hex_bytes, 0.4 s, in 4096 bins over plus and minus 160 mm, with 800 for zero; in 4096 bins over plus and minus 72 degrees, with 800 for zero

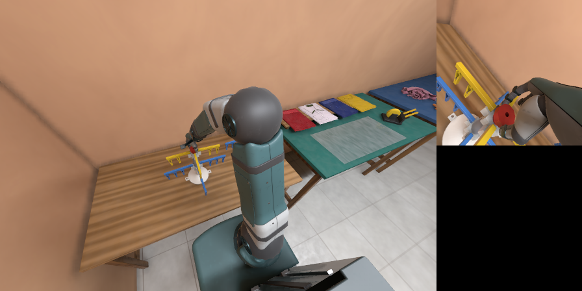R -136 599 526, 3 100 -4, -50 5 87, 17, tips 7 24 123, 27 69 125, 6 44 63. Base. Head -20 48. Camera 881, 0 74 68, 100 0 0

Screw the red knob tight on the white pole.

7F48008067E290A97CFC783B8047F48008008008008008007FF800804800800
